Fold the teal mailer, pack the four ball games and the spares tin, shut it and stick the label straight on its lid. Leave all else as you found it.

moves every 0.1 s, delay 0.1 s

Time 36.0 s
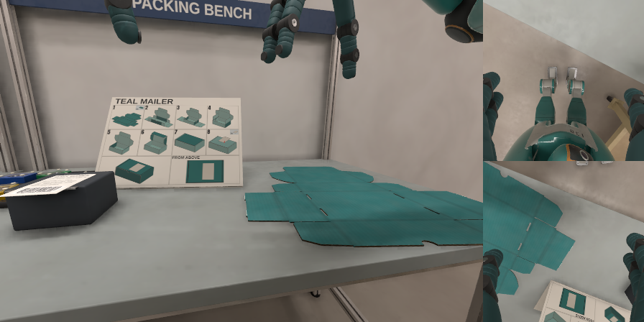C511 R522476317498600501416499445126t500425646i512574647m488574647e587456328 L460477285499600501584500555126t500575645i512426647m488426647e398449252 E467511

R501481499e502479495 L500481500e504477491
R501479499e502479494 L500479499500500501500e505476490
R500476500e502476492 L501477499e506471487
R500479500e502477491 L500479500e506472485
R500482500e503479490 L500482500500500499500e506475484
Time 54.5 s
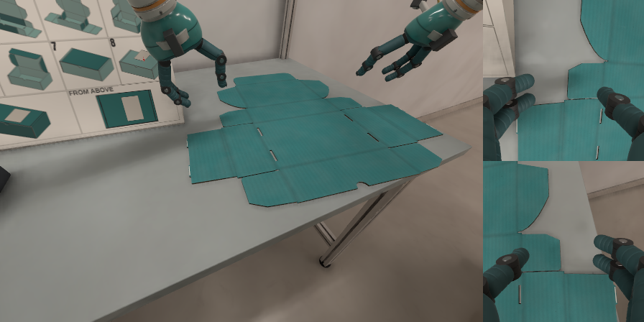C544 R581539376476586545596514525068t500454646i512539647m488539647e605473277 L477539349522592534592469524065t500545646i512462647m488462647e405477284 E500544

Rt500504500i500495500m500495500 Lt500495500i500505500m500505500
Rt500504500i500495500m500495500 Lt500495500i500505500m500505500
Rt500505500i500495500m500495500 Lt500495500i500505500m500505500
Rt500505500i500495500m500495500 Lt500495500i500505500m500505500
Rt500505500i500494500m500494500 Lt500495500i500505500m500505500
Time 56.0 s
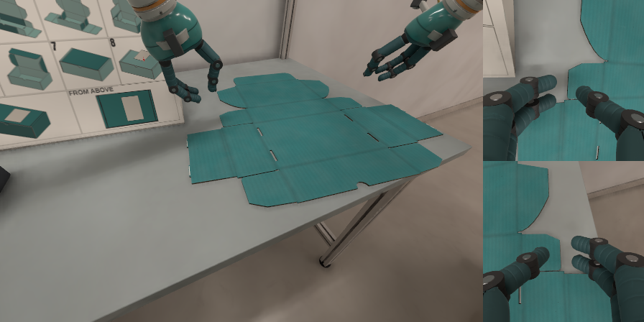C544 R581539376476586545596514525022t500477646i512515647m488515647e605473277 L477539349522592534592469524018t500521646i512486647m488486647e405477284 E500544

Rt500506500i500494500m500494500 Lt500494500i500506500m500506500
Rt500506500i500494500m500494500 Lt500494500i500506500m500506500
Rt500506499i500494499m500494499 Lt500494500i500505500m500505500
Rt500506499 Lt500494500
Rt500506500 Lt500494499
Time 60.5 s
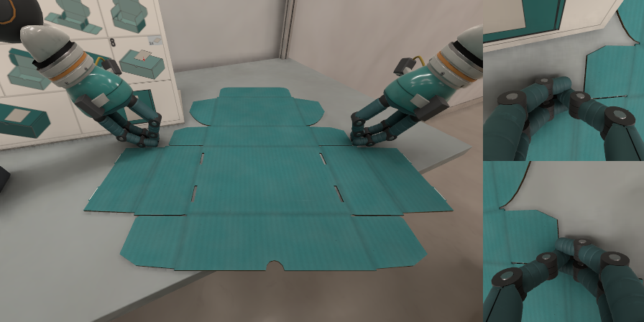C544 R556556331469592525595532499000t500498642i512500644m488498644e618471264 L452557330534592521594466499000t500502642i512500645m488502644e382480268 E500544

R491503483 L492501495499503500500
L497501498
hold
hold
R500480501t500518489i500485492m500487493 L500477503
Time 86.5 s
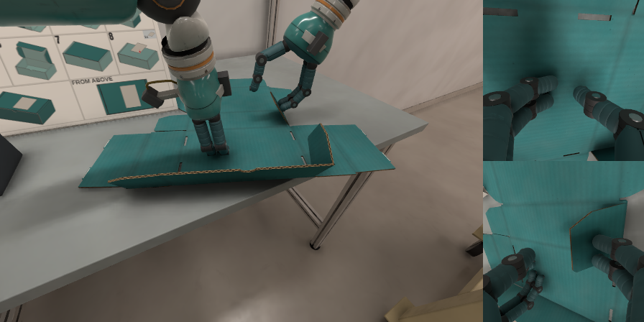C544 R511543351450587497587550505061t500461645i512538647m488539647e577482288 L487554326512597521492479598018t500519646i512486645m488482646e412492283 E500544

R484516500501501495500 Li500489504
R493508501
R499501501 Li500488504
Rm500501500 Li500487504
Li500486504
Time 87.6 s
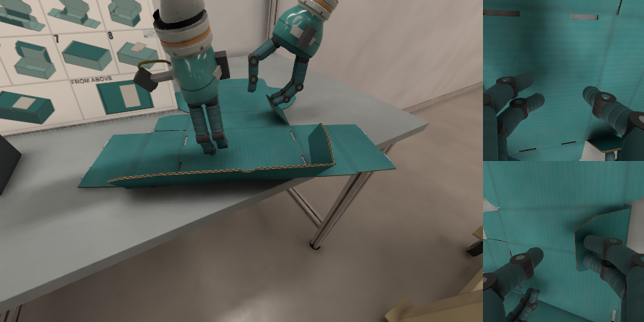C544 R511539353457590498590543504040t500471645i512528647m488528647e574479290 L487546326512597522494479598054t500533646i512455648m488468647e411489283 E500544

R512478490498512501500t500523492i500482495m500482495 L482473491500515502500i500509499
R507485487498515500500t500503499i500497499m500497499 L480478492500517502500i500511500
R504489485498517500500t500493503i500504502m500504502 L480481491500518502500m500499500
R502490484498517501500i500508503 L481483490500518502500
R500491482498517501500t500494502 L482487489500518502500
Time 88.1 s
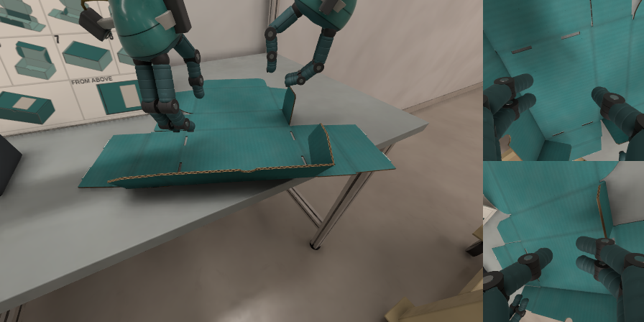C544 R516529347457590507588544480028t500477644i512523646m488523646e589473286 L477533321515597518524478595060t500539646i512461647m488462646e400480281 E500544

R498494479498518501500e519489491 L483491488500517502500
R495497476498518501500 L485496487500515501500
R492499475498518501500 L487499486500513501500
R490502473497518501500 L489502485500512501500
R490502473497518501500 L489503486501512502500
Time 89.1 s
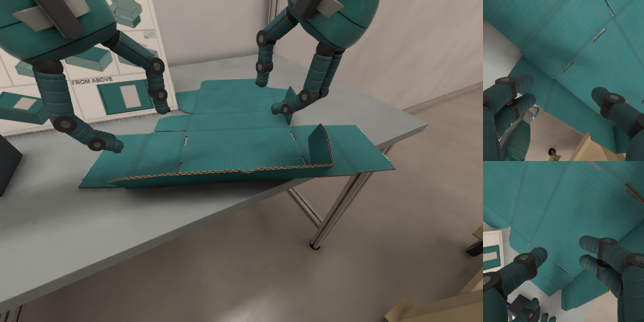C544 R508527321466590528554543428034t500474645i512524647m488525647e600468281 L463532306518598512568479570060t500539646i512461647m488462647e383474271 E500544

R489502474498518500500 L489503485500512502500
R489502474498518501500 L489504485500512501500
R489502474498519501500e483506508 L489504485500512501500
R490502474498519500500e480506510 L490504485500513501500
R490502474498518500500 L489503485500513502500
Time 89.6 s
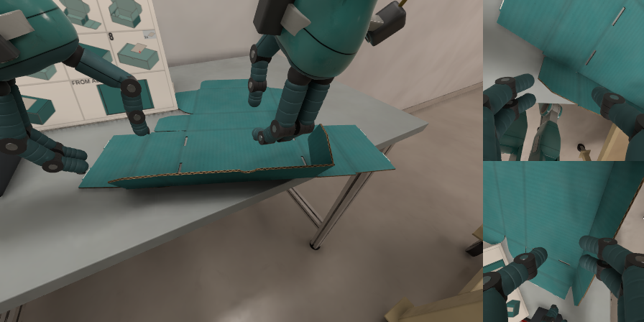C544 R503528306476590535525541412034t500474645i512524647m488525647e593472284 L457533298518598508583480552060t500539646i512461647m488462647e377473265 E500544

R490504475498517501500 L489504485500513502500
R491505479499515501500 L489503484500515502500e490491489
R492510485499509500500 L489504484500517502500
R494513491499504500500 L489503486501517502500
R496516495 L490504486500518502500
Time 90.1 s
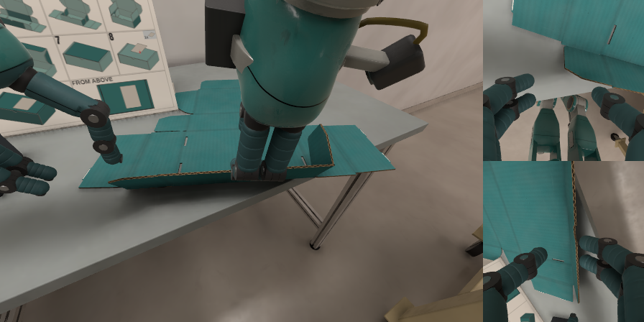C544 R498532296484591538503539408034t500474645i512524647m488525647e582477287 L451535289517599504595483527060t500539646i512461647m488462647e373470259 E500544

R497516498 L491503487500517501500
R498519503 L494502492500510501500
R498523509
R499525513 L500500500
R500523513e500508498 L500500500500500500500
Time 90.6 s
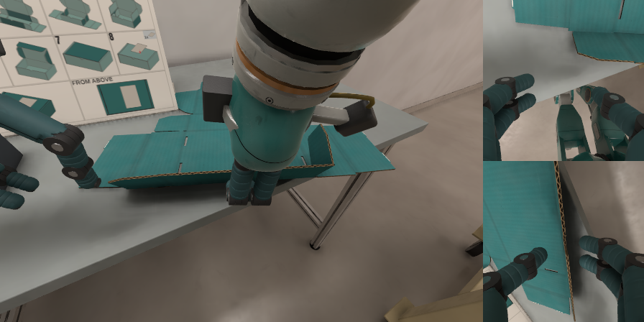C544 R497542297484591538502539408034t500474645i512524647m488525647e581484286 L448536285515599502598485508060t500539646i512461647m488462647e370468256 E500544

R500513507500500500500 L500500500
R499504502
hold
R500500500
Rt500504500i500495500m500495500 L500501500
Rt500505500m500494500 L501505501
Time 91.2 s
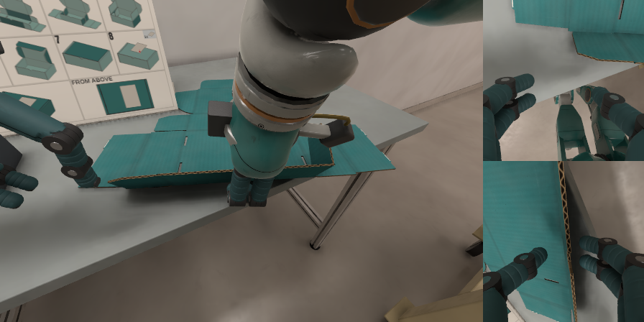C544 R497547300484591538502539408034t500474645i512524647m488525647e580486286 L448536285515599502598485508060t500539646i512461647m488462647e370468256 E500544

Rt500505500i500495500m500494500 L501510501
Rt500505500i500495500m500494500 L501512501
Rt500505500i500495500m500494500 L502512501
Rt500505500i500495500m500494500 L502512501
Rt500505500i500494500m500494500 L501512501
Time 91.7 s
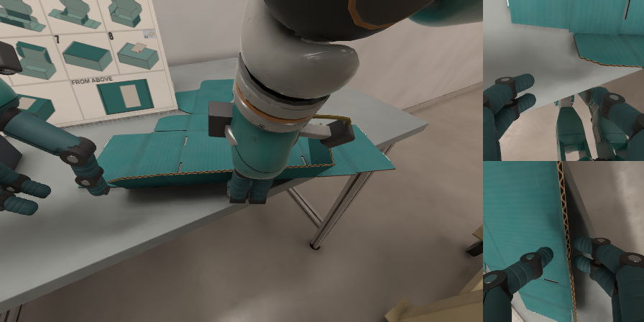C544 R497547300484591538502539408019t500481645i512518647m488517647e581486286 L449541285515599502598485508060t500539646i512461647m488462647e371471257 E500544

Rt500505500i500494500m500494500 L501512501
Rt500505500i500494500m500494499 L501512501
Rt500505500i500494500m500493499 L501511501
Rt500505500i500494499m500494499 L501511501
Rt500505500i500495500 L502512502
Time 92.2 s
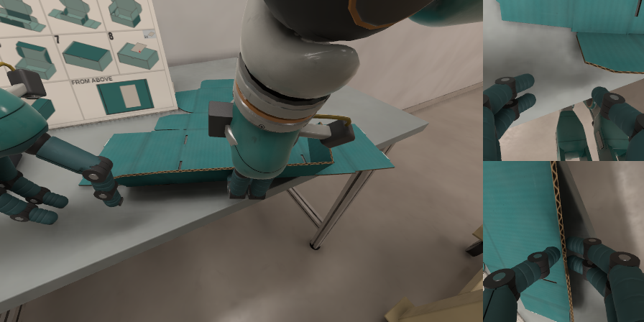C544 R497547300484591538502539408004t500489645i512509647m488509647e581486286 L449547286515599502598485508060t500539646i512461647m488462647e372475257 E500544

Rt500505498i500496498m500495498 L501511503
R499500501t500515492i500489495m500487494 L499502508
R499500502t500523486i500482490m500480489 L496494515500500499500
Rt500525484i500480489m500478488 L496490522500500495500
Rt500525485i500479489m500477488 L497490526500500492500
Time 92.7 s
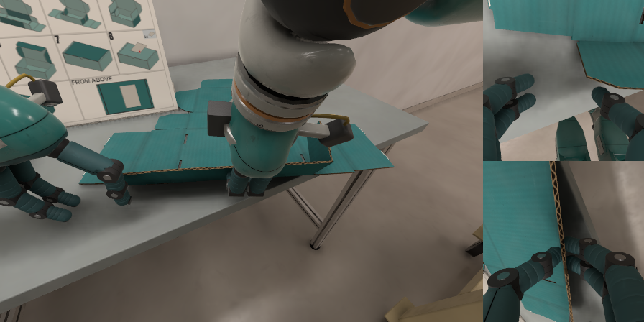C544 R496547300484591538502539408000t500492645i512506646m488507647e580486286 L449550290516599502598484508060t500539646i512461647m488462647e373477258 E500544

Rt500525485i500480489 L501491527501501489500
L507493526501500488500
Ri500479489m500479489 L514493522501500491500
L521493517501500495500e512503515
L526495512
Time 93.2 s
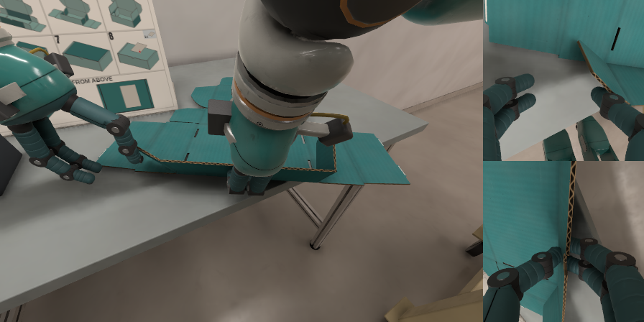C544 R497547301484591538502539408000t500492645i512506646m488505646e580486286 L452545303533594502594467507059t500538646i512461647m488462647e373476258 E500544

L529499506t500502500
L528503499
L527505494t500503500
L525507487t500504500
L520509484
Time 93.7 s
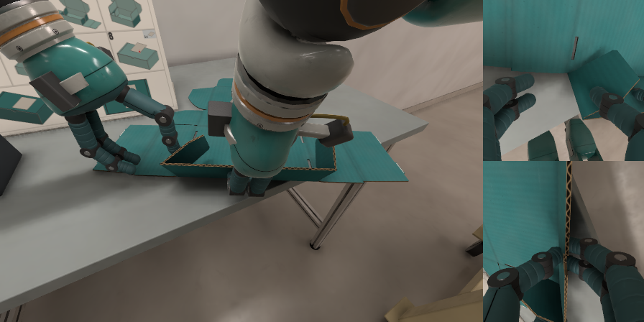C544 R497547300484591538502538408000t500492645i512506646m488506647e580486286 L466545305534594503594466507058t500537645i512461647m488462647e381480267 E500544

L511507489t500503500
L504503496
Rm500477487
hold
R500498501 L499499500
R500495502 L495487509
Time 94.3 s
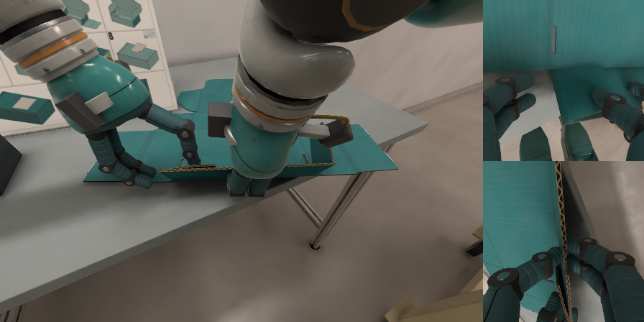C544 R496547300484591537502538408000t500492645i512506646m488506647e580486286 L471547301534594503594466508060t500540645i512461647m488462647e383483268 E500544

R500492502 L488474519t500501501
R500490500 L476468519500500499500
R500489499500501500500 L467469513500501497500t500499500
R500485497500502500500 L462475510500503492500t500498500
R499482495500503500500 L461483509500504487500
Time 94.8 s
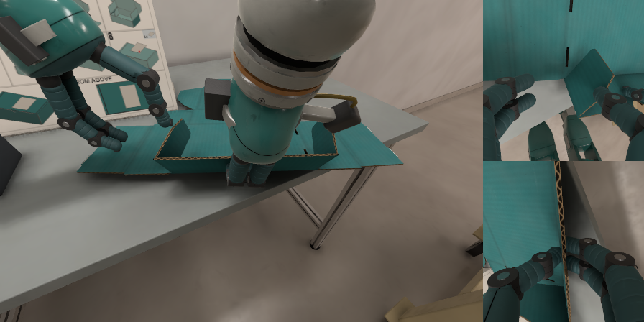C544 R496542300484591538501539408000t500492645i512506646m488506647e580484286 L460533309537593503592462506061t500540646i512461647m488462647e378475265 E500544

R499482495500503500500 L462490508500504484500
R499485496500503500500 L464495507500504483500
R500488497 L462503506501503483500
R500491497500502499500 L459511504501502483500
R500495498 L462522502501502486500
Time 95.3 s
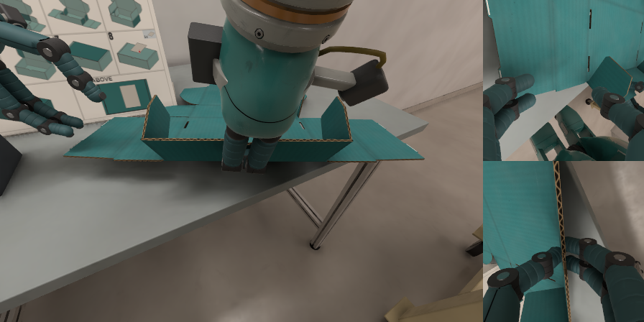C544 R496534298486591538497538408000t500492645i512506646m488506647e579480288 L440531313563577500577437501060t500539646i512461647m488462647e366473249 E500544

L471530501500501489500
L492532500500500494500
L512527500
L526516500
R500503500 L531505500
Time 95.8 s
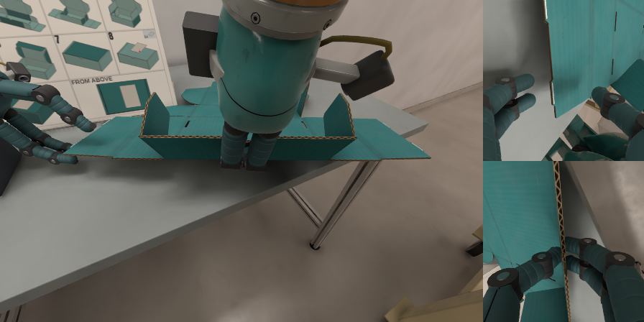C544 R496533298487591538497538408000t500492645i512506646m488506647e578480288 L434545313573568500568427500060t500539646i512461647m488462647e366484244 E500544

R500517499 L520497500
R500532498e501517495 L507493500
R500534498e501517495 L502489500
R500526498 L504484500
R500515500 L508480500i500501499
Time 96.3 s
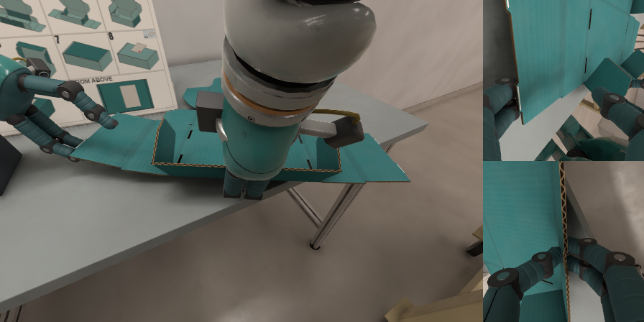C544 R496545297487591539497538408000t500492645i512506646m488506647e578486287 L442542313573568500568427500060t500539646i512461647m488462647e368484247 E500544

R500507501 L513475500e499486505
L519471500m500501500
L526469499
L532470500
L536475500i500501500m500502500
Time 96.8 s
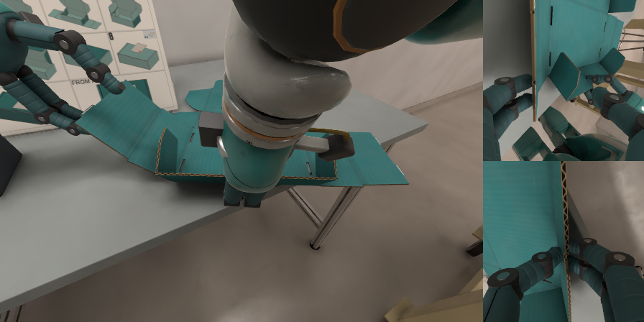C544 R496548297487591539497539408000t500492645i512506646m488506647e578488286 L452527313573569500569427500060t500539646i512461646m488461647e368478250 E500544

L539481500
L542487500
L543494500
L537499501m500502500
L505501500m500502500
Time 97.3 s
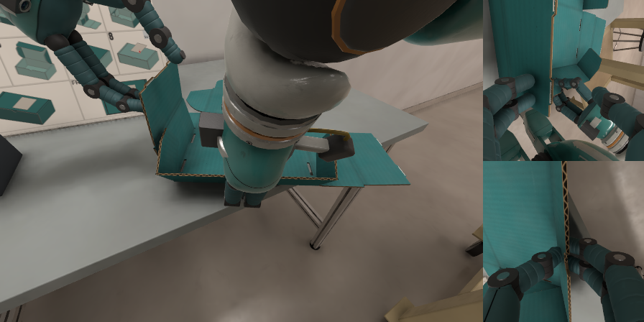C544 R496548297487591539497539408000t500492645i512506646m488506647e578488286 L474520313573569500569427500060t500539646i512462646m488462647e375478261 E500544

L471502500
R500500499 L454507500
R500499499 L454513500
R500498500 L456517501e486498479
R500497500 L457519504500500501500
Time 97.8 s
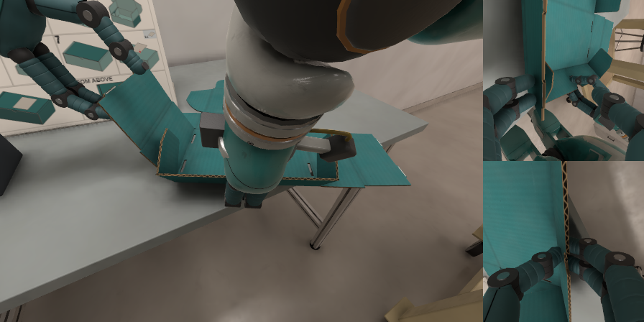C544 R496548297487591539497539408000t500492645i512506646m488506647e578488286 L457524313573568500568427500059t500539646i512462646m488463647e370477254 E500544

L460517514500500504500m500499500
Rt500524486m500477486 L464514525500500507500
L472512534500500509500
L479510540500500508500
R500500500500500501500 L487508544500500506500
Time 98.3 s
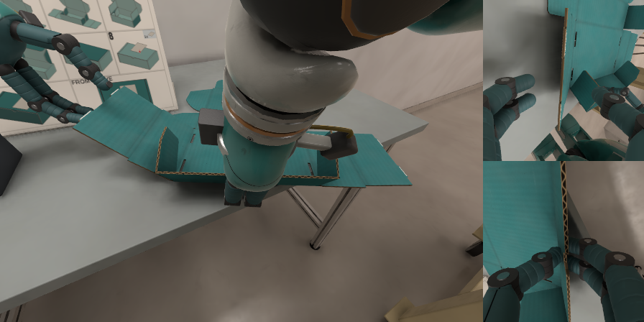C544 R496547297487591539497538408000t500492645i512506646m488506647e578487286 L438532325566575500575434500059t500539646i512462646m488462647e370478254 E500544

L494506543500500505500
L499503528
R500499500
hold
hold
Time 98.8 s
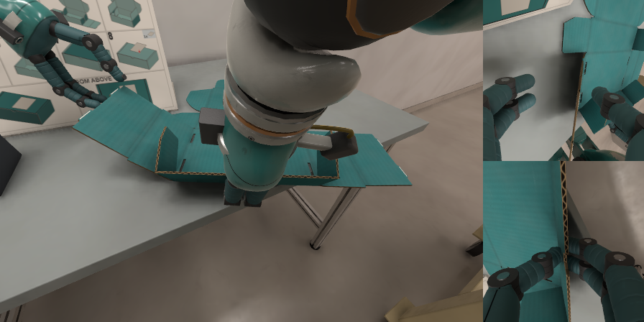C544 R496547297486591539497538408000t500492645i512506646m488506647e578488286 L436534339562579499579438500060t500539646i512462646m488462647e381480267 E500544

R500486501 L509504519503498501500
R500472502 L518508536506497502500
R501468502 L525512537507498503500
R500473501 L526516528506498502500
R500479501 L528521515504498501500
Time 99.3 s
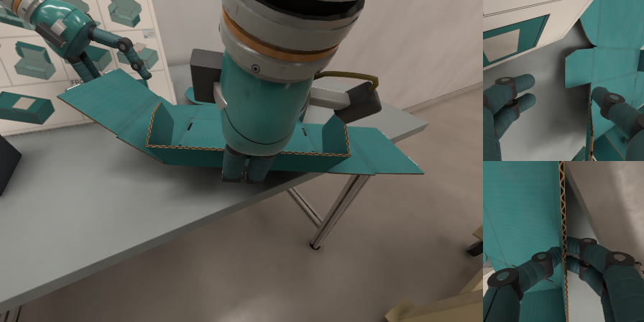C544 R496536297486591538496538408000t500492645i512506646m488506646e579483287 L443538352559580507581441497060t500539646i512462646m488462647e389482274 E500544

R500486500e499488503 L529524505
R500491500 L530522500500500501500
R500494501 L530516499498501500500
R500496501 L531509499497502500500
R500501500 L528504499496503500500
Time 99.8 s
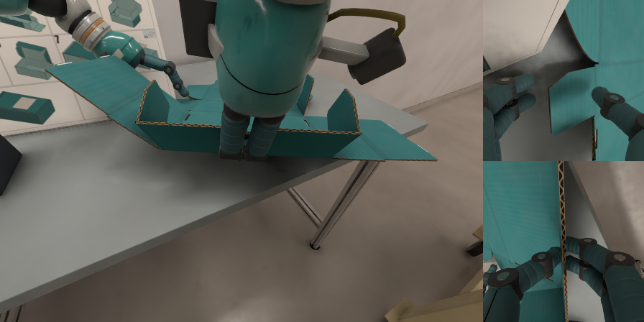C544 R496530298486591538496538408000t500492645i512506646m488506646e578477289 L459548354559581507581441497060t500539646i512462646m488462647e400487279 E500544

R500516499 L518500500496503500500
R500531498 L507500499497503500500
R500538497 L501500500497502500500
R499535497 L500499500497502500500
R500522498
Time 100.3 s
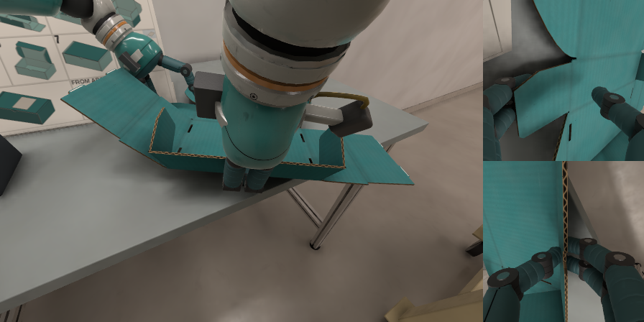C544 R496543297486591538496538408000t500492645i512506646m488505646e579484287 L466549354559581499581441497060t500539646i512462646m488462647e409487283 E500544

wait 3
Rt500518490i500484492m500483491
Rt500506497i500494497m500494497
Rt500499500i500501500m500501500
Rt500498500i500502500m500502500
Rt500497500i500503500m500503500 Lm500501500
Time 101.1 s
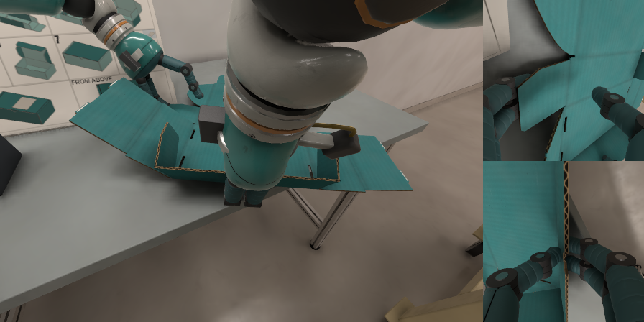C544 R496546297486591539496538408001t500490645i512508647m488508647e579488286 L466549353559581498581441497060t500539646i512462646m488462647e410487284 E500544

Rt500496500i500504500m500504500
Rt500490500i500510500m500510500
Rt500492500
Ri500506500
Rt500499500
hold
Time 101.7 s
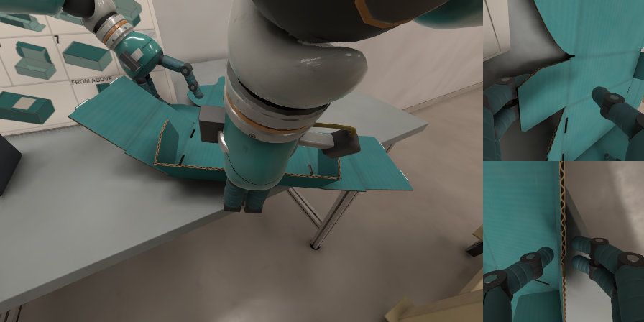C544 R496546297486591539497538408020t500481645i512517647m488517647e579488286 L466549353559581498581441497060t500539646i512462646m488462647e410487284 E500544

hold
R500496499
R499480491e497488505
R497465487499500501500
R490468507496500506500
R485481533492501512500
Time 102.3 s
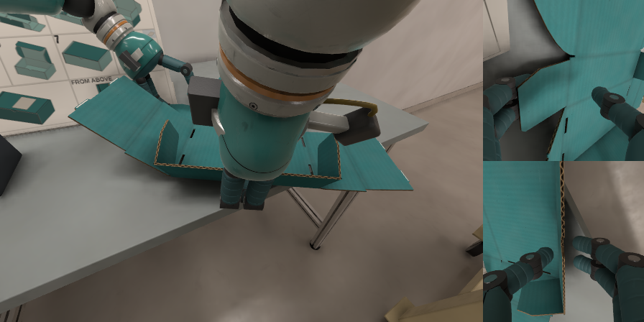C544 R496538294485591538496538408020t500481645i512518647m488518647e578483287 L466548353559581498581441497060t500539646i512462646m488462647e410487284 E500544

R483488548491501515500
R483493551492501515500
R485505547493500513500
R489520542494500510500
R495536532497500506500e495518496
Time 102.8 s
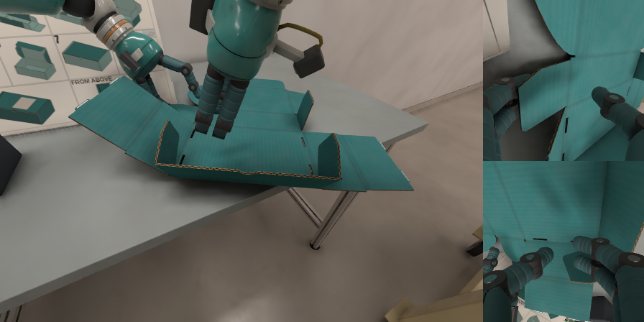C544 R487533315465590525488522403020t500481645i512518647m488518647e581483286 L466548353559581498581441497060t500539646i512462646m488462647e410487284 E500544

R499545523500500503500e494520495
R500542513
R500533507 L501498499
R500519502 L506491493
Ri500501500 L513484488499501501500
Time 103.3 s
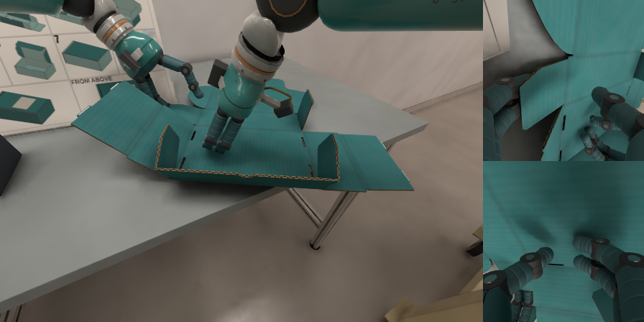C544 R485552327459589522487518403020t500481645i512517646m488518647e578493284 L466548353559581498581441497060t500539646i512462646m488462647e409487284 E500544

L521482490499501502500
Ri500504502 L528483496500501503500
Ri500505503 L534490499500500504500
Ri500506503 L535499499500500506500
Ri500507503 L533508499500500507500i500500501
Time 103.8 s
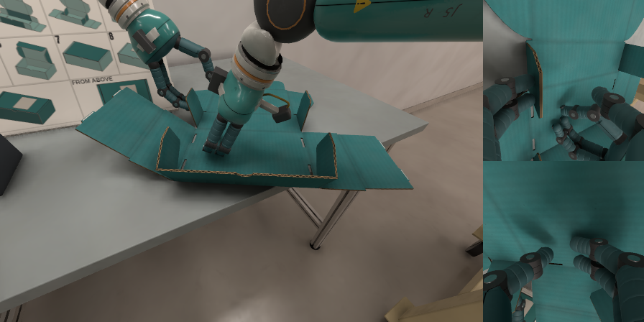C544 R485553327459588522487519403019t500481645i512515645m488518647e578493284 L478541350555583497583445496060t500539646i512462646m488462647e410483285 E500544

Ri500507504 L529513500500500507500
Ri500508504 L524518500500500506500
Ri500509504 L519518500501500506500i500501500
Ri500509504 L511513500
Ri500510504 Li500502499
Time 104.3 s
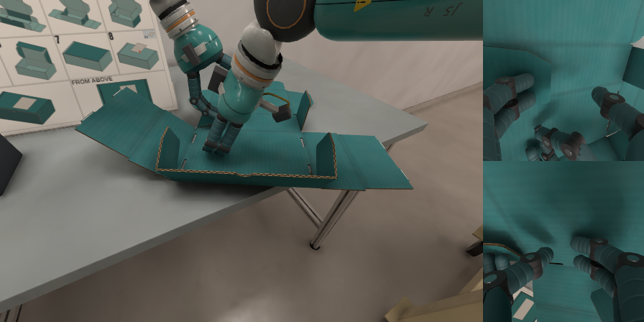C544 R485553327459588523487519403019t500481645i512515645m488518647e577493284 L492548349544590497590456496060t500539646i512461647m488462647e424483289 E500544

hold
R502506500i500510504
Ri500511504 Li500499500m500499500
hold
Ri500512504
L500500502
Ri500513504
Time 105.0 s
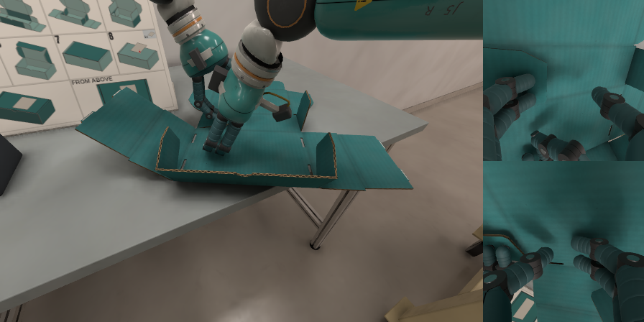C544 R485553327459588523487519403020t500481645i512516646m488518647e578493284 L493549349544590498590456496059t500539646i512462646m488463647e425484289 E500544

L500500501
Ri500514504 Lm500499500
hold
L497497502499500504500t500491500i500508500m500508500
Ri500514504 L491490503499501512500t500488500i500512500m500512500
L488486504499501516500t500488500i500512500m500512500
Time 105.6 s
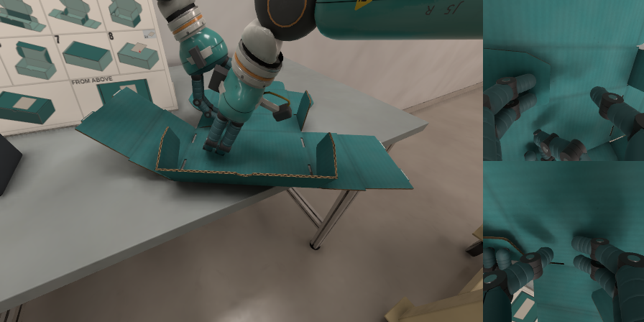C544 R485553327459588523487519403020t500481645i512517646m488518647e578493284 L492548350539592497592460496052t500535646i512465646m488465647e426483290 E500544

Ri500515504 L488487504498501515500t500487500i500512500m500512500
L486492504498501513500t500487500i500512500m500512500
L482497505498501512500t500494500i500512500m500511500
Ri500515505 L479501505498501511500t500494500i500505500m500505500
L479503505498501509500t500498500
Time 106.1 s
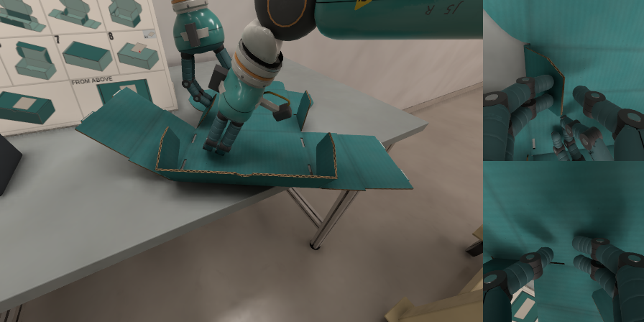C544 R485553327459588523487519403020t500481645i512517646m488518647e578493284 L483544352515599494599485495018t500519646i512483647m488483647e434474292 E500544

L480504505498500508500t500491497i500504498m500505498
Ri500516504 L480504505498500508500t500485494i500510496m500511496
L484503504499500506500t500497499i500502500m500502500
L492502502t500496498i500504499m500504499
L498501501500500501500t500509503i500496502m500496502
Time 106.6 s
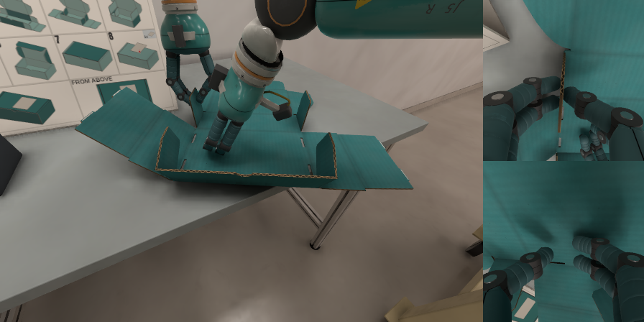C544 R485552327459588523487519403020t500481645i512517647m488518647e578493284 L473545354502600491600498495002t500509643i512489645m488489645e439474293 E500544

Lt500507503
Lt500506503i500497502
Lt500497501i500503501m500504501
Ri500516504 Lt500495500
Lt500494500i500505500m500505500
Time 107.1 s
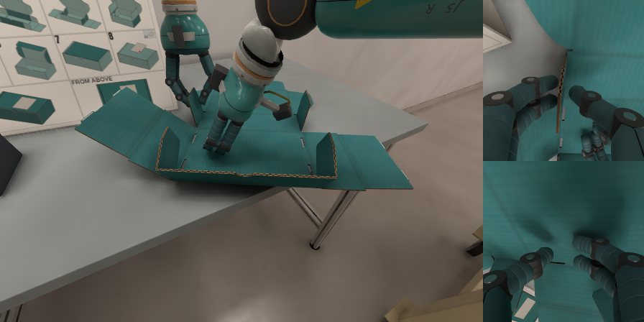C544 R485552327459588523487519403020t500481645i512517647m488518647e578493284 L472545354501600491600498495008t500513646i512487647m488488647e439474293 E500544

Ri500517504 Lt500494500i500506500m500506500
Lt500495500i500505500m500506500
Lt500499499i500501499m500502499
Lt500491495i500506497m500508496
Lt500482490i500513494m500514493
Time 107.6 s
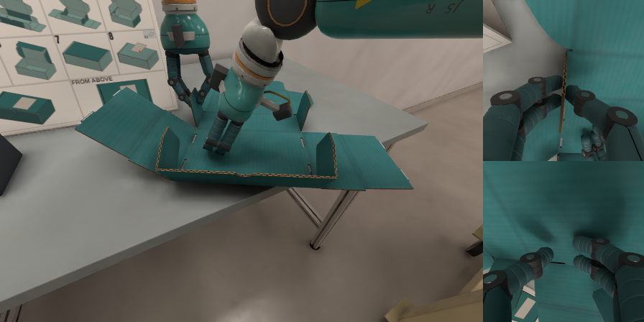C544 R485552327459588523487519403020t500481645i512518647m488518647e578493284 L472545354501600491600498495000t500509646i512492647m488492648e439474293 E500544

Lt500477486i500517491m500518490
Ri500517503 Lt500478487i500516492
Li500516492m500518491
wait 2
L500496497505501500500
R501508497 L500493492509501500500
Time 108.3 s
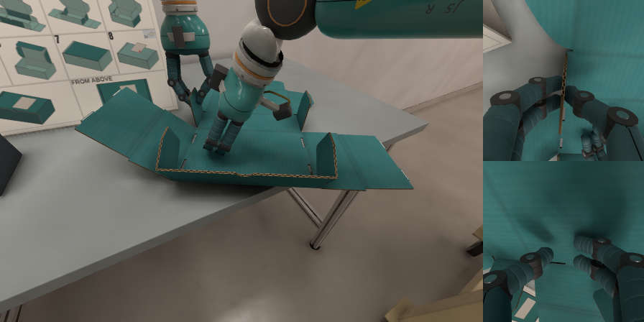C544 R485552327459588523487519403021t500481645i512518646m488518647e578493284 L473546354501600492600498494000t500507645i512493646m488493647e439474293 E500544

R501509497i500516504 L499491488511501500500
L499491485513500500500
L500491482515500499500
L500494479515501499500
L500497477515501499500e469490490
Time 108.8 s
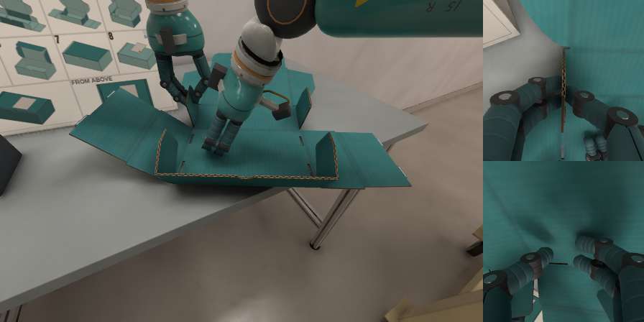C544 R485552327459588523487519403022t500481645i512521646m488518647e578493284 L472542347501599517600500493000t500507645i512493646m488493647e416469290 E500544

Ri500512504 L501499476516501499500
Ri500509504 L502500477515501498500
Ri500506504 L502501484509501498500
Ri500503504
Ri500502503
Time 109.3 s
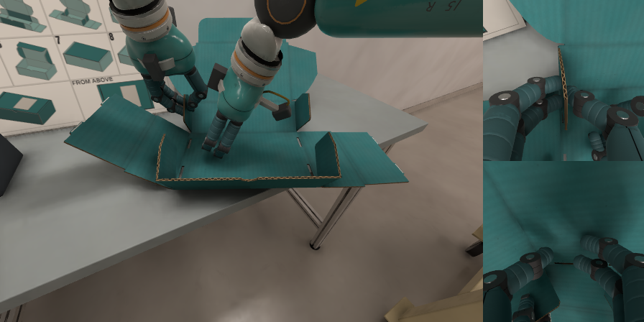C544 R485552327459588522487518402024t500481645i512525648m488518647e578493284 L471542338503591541600499493000t500507645i512492646m488494646e403467285 E500544

Ri500502503 L503501497
Ri500501502 L503501496498500500500
Ri500500502 L502502490498497500500
Ri500499502 L502504482499493500500
Ri500498502 L501508478505494501500
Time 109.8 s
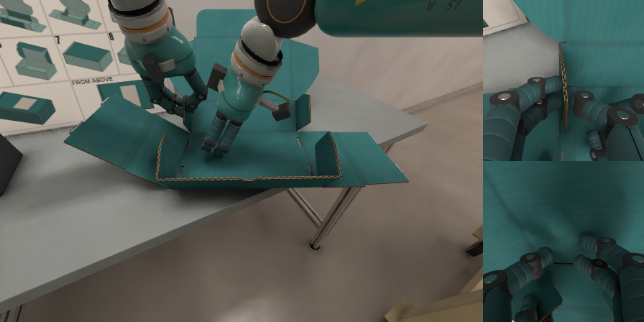C544 R484552326459589521487517402024t500481645i512524648m488518647e578493284 L471542336502591541600499497000t500507645i512493646m488494647e403467285 E500544

Ri500497502 L501511477511498501500
Ri500496501 L501514479514500501500
Ri500495501 L501516481513500501500
Ri500495501 L502513487508500501500
Ri500495500
